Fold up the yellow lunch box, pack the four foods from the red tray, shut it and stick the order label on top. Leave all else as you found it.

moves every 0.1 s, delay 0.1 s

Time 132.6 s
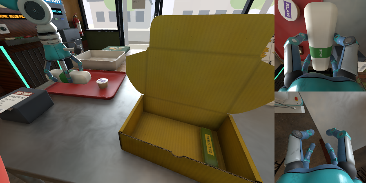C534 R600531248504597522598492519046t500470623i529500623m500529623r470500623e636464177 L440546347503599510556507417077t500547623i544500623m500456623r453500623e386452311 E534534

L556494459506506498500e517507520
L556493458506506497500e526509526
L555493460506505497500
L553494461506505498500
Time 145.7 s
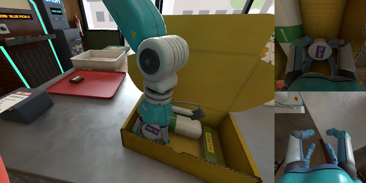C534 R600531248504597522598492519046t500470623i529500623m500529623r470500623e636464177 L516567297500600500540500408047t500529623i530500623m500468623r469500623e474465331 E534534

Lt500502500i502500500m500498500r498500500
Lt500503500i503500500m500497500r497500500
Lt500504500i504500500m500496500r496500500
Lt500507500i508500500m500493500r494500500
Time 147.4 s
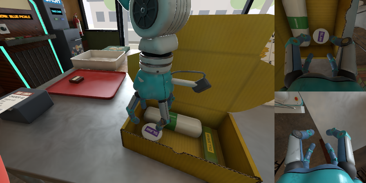C534 R600531248504597522598492519046t500470623i529500623m500529623r470500623e636464176 L508547302500600500540500408064t500539623i540500623m500461624r461500623e460448333 E534534

L451489532500501500500t500502500i501500500m500498500r498500500
L450494539500503501500
L454496544501504501500t500502500m500498500r498500500e443493495
L459497550501507501500i501500500e449495492
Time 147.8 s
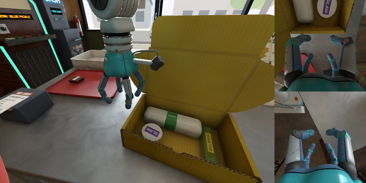C534 R600531248504597522598492519046t500470623i529500623m500529623r470500623e636464176 L490544316500600500537500407067t500540623i540500623m500460624r460500623e434444334 E534534

L463498554501509501500t500502500i502500500m500498500r498500500e456498491
L461501554501510501500t500501500e456508491
L458503551501511501500t500502500i502500500m500498500r498500500e457512490
L453504546500511501500t500501500e464510489
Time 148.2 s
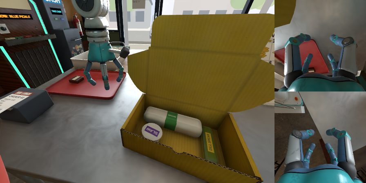C534 R600531248504597522598492519046t500470623i529500623m500529623r470500623e636464176 L473544339500600501525501403070t500542623i542500623m500458624r458500623e414446329 E534534

L450504543501511500500t500502500i502500500m500498500r498500500e470506488
L447505542501511500500
L448505542501511501500t500502500i502500500m500498500r498500500
L448506542501511501500
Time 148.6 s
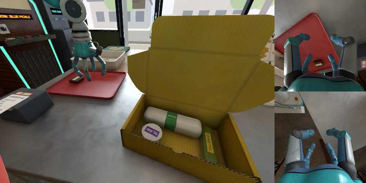C534 R600531248504597522598492519046t500470623i529500623m500529623r470500623e636464177 L451547358500600501510501400073t500544623i543500623m500457623r457500623e403449324 E534534

L448505542501511501500t500502500i502500500m500498500r498500500
L447505541501511501500
L450504539501511500500i502500500m500498500r498500500
L465503528500508500500t500501500
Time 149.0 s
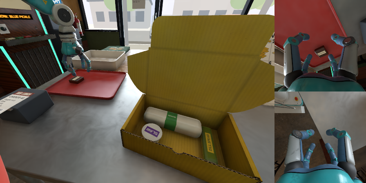C534 R600531248504597522598492519046t500470623i529500623m500529623r470500623e636464177 L429549377499600503494502400077t500545623i545500623m500455623r455500623e400455324 E534534

L480501516500505501500
L487500510501503501500
L488500509501503500500e504504504
L487501510500503500500e505504503
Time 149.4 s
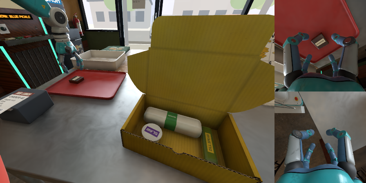C534 R600531248504597522598492519046t500470623i529500623m500529623r470500623e636464177 L419551384499600503487503401078t500546623i546500623m500454623r454500623e401457325 E534534

L488500510500503500500e504505503
L489500510500503500500e500510501
L488500510501502500500e493519499
L490500505e492516498
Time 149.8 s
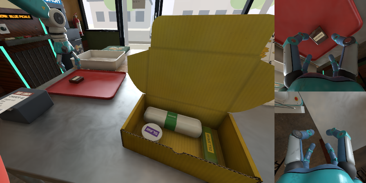C534 R600531248504597522598492519046t500470623i529500623m500529623r470500623e636464177 L415551389500600503482503402078t500546623i546500623m500454623r454500623e401462326 E534534

Le496506499
L500498500
hold
L500499500500499501500
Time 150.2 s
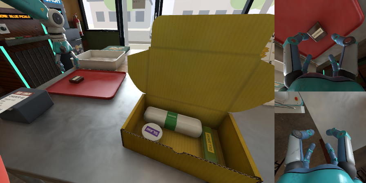C534 R600531248504597522598492519046t500470623i529500623m500529623r470500623e636464177 L413551390500600503482503402078t500546623i546500623m500454623r454500623e399463325 E534534

L501500499500490500500
L502501499500479499500
L503502499500473499500
L503502499500472499500
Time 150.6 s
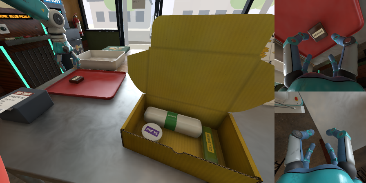C534 R600531248504597522598492519046t500470623i529500623m500529623r470500623e636464177 L413552390499600503503503400078t500546623i546500623m500454623r454500623e400464326 E534534

L503502499500472499500
L503502499500471499500
L503502499500471500500
L503502499499472500500
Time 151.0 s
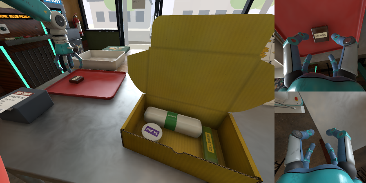C534 R600531248504597522598492519046t500470623i529500623m500529623r470500623e636464177 L415553390500600502544502410078t500546623i546500623m500454623r454500623e402464326 E534534

L503502499499472499500
L503502498500472499500
L502502498500472500500
L503502499500472500500e506498503
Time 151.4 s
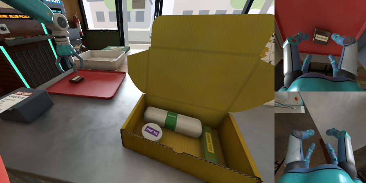C534 R600531248504597522598492519046t500470623i529500623m500529623r470500623e636464176 L416555389500600501577501437078t500546623i546500623m500454623r454500623e403465327 E534534

L503504499500474500500
L503507499500477500500
L501517499500484500500
L500526500500492500500
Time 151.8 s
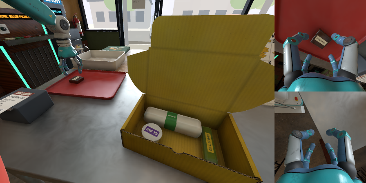C534 R600531248504597522598492519046t500470623i529500623m500529623r470500623e636464177 L418558389500600500595500469078t500546623i546500623m500454623r454500623e405467329 E534534

L500528499
L500524499t500497500i497500500m500503500r503500500
L499514499t500495500i495500500m500505500r505500500
hold
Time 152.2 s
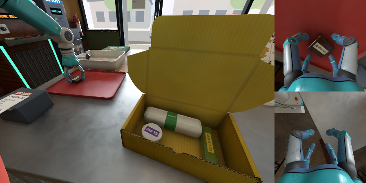C534 R600531248504597522598492519046t500470623i529500623m500529623r470500623e636464176 L418570389500600500596500473077t500545623i545500623m500455623r455500623e408474330 E534534

Lt500495500i495500500m500505500r505500500
Lt500495500i495500500m500505500r505500500
Lt500495500i495500500m500505500r505500500
Lt500495500i495500500m500505500r505500500
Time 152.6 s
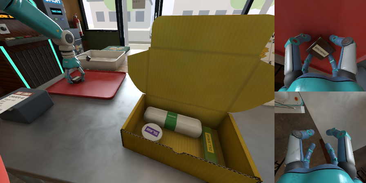C534 R600531248504597522598492519046t500470623i529500623m500529623r470500623e636464177 L418570389500600500596500473065t500539623i539500623m500460624r460500623e408474330 E534534

Lt500495500i495500500m500506500r505500500
Lt500495500i495500500m500506500r505500500
Lt500495500i495500500m500506500r506500500
Lt500499500i495500500m500501500r501500500
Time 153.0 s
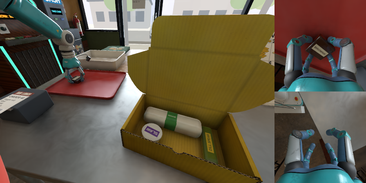C534 R600531248504597522598492519046t500470623i529500623m500529623r470500623e636464177 L418570389500600500596500473055t500534624i534500623m500465624r465500624e408474330 E534534

Lt500497499i497500499m500504499r504500499
Lt500494498i493500498m500510497r509500497
Lt500490497i488500496m500515495r515500496
Lt500489497i486500496m500516495r516500496
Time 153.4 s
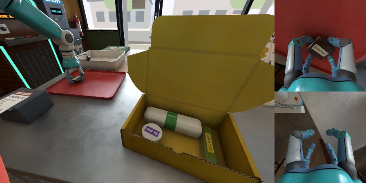C534 R600531248504597522598492519046t500470623i529500623m500529623r470500623e636464177 L418570389500600500596500473054t500533623i533500623m500466623r466500623e408474330 E534534

Lr515500496
hold
hold
L500483500
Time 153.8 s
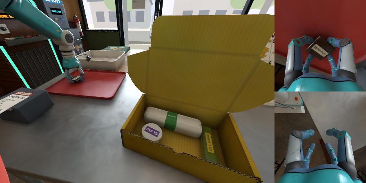C534 R600531248504597522598492519046t500470623i529500623m500529623r470500623e636464177 L418570389500600500596500473053t500533623i533500623m500467623r466500623e408474330 E534534

L501468499
L502463497500501500500
L506466493500502500500
L516472486500505500500
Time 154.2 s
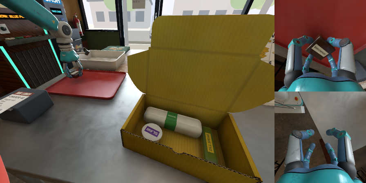C534 R600531248504597522598492519046t500470623i529500623m500529623r470500623e636464177 L419558388500600500596500471053t500533623i533500623m500467623r466500623e404464328 E534534

L526478478500508500500
L536483468500512499500e492479492
L544488461500514499500
L549490457500516500500
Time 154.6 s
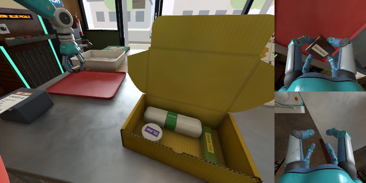C534 R600531248504597522598492519046t500470623i529500623m500529623r470500623e636464177 L431550377500600500591500458053t500533623i533500623m500467623r466500623e400455324 E534534

L551491456499516500500
L551492456499516500500
L551493455500516500500e516493508
L550492455500516499500
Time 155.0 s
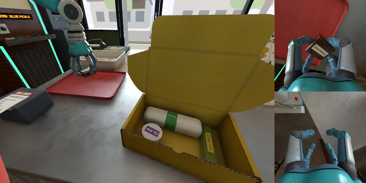C534 R600531248504597522598492519046t500470623i529500623m500529623r470500623e636464177 L454546358499600500578501437053t500533623i533500623m500467623r466500623e404452326 E534534

L550491454499517499500
L547493453499516500500
L544494450500516500500e534498514
L539494447500516500500e536497512
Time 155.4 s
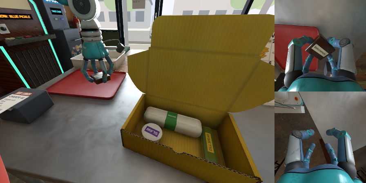C534 R600531248504597522598492519046t500470623i529500623m500529623r470500623e636464177 L475544338500600500560500420053t500533623i533500623m500467623r466500623e416451331 E534534

L536494444500515499500e539500511
L538496448499512499500e546503511
L543497454499509499500e557505509
L548500462500505500500e561507506
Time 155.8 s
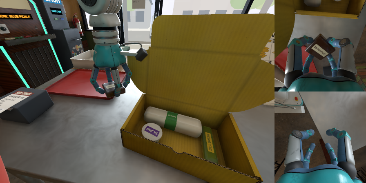C534 R600531248504597522598492519046t500470623i529500623m500529623r470500623e636464177 L494542313500600500541500409053t500533623i533500623m500467623r466500623e436451336 E534534

L554501467500502500500e565509501
L556501470e564511495
L555501472e560509489
L551504473
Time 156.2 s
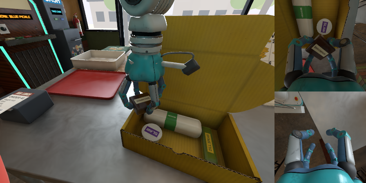C534 R600531248504597522598492519046t500470623i529500623m500529623r470500623e636464177 L515544301499600500540500408053t500533623i533500623m500467623r466500623e464456334 E534534

L546507476
L535514481
L524523487
L513530493
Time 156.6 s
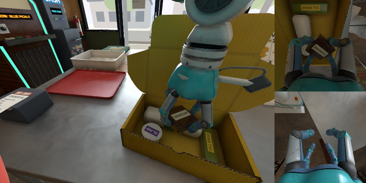C534 R600531248504597522598492519046t500470623i529500623m500529623r470500623e636464177 L533548292499600500540500408053t500533623i533500623m500467623r466500623e481463328 E534534

L505535497
L500534499
L499530499
L499523499m500514497r515501496
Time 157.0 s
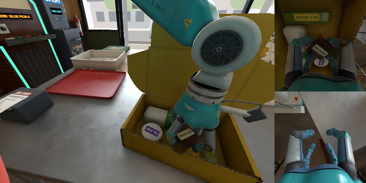C534 R600531248504597522598492519046t500470623i529500623m500529623r470500623e636464177 L536564291500600501540501408053t500533623i533500622m500467622r466500623e485473326 E534534

L498519499t500492498i490500498m500511498r511500497
L499509500t500504501i504500501m500495501r496500501
Lt500510502i511500502m500488502r488500503
Lt500511502i512500502m500487502r487500503
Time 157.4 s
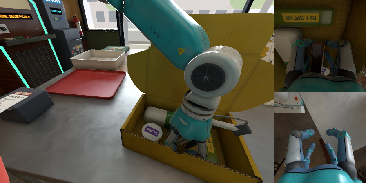C534 R600531248504597522598492519046t500470623i529500623m500529623r470500623e636464176 L535570290500600500540500408038t500527622i524500621m500475621r474500621e485477325 E534534

L500498500t500509501i510500501m500490501r489500501
Lt500506501i508500501m500492501r492500501
Lt500504500r495500500
Lm500495500
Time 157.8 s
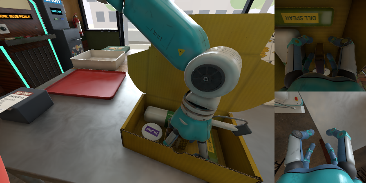C534 R600531248504597522598492519046t500470623i529500623m500529623r470500623e636464176 L535570290500600500540500408060t500538623i536500622m500464623r462500623e485477325 E534534

Lm500496500
Lm500496500
hold
hold
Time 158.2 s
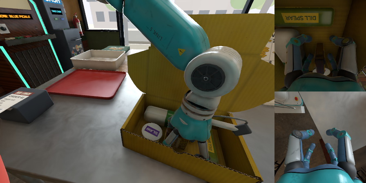C534 R600531248504597522598492519046t500470623i529500623m500529623r470500623e636464176 L535569290500600500540500408065t500539623i538500623m500461623r460500623e485477325 E534534

L498492500t500498499i498500500m500502500r503500499
L496486501t500494499i493500499m500508499r508500498
L495484502t500494499i492500499m500509499r509500498
L494485502r507500499e495487504
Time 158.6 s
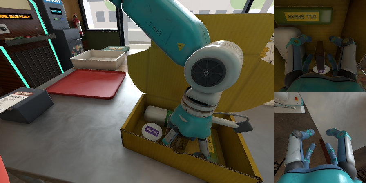C534 R600531248504597522598492519046t500470623i529500623m500529623r470500623e636464176 L534566291500600500540500408059t500536622i535500622m500463622r464500622e483474327 E534534

L492487503t500497501i499500501m500503501r502500501e493487505
L490488504t500498500i497500500m500503500r502500500
L493493502t500499501i501500501m500500501r500500501
Lt500498500i496500500m500503500r503500500
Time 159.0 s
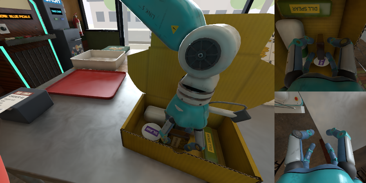C534 R600531248504597522598492519046t500470623i529500623m500529623r470500623e636464176 L531561292500600500540500408050t500532623i530500622m500469622r469500622e480469329 E534534

Lt500495499i492500499m500508499r508500499
Lt500496500i496500500m500504500r503500500
Lt500496501i496500501m500504501r503500501
Lt500497501i497500501m500503501r502500501
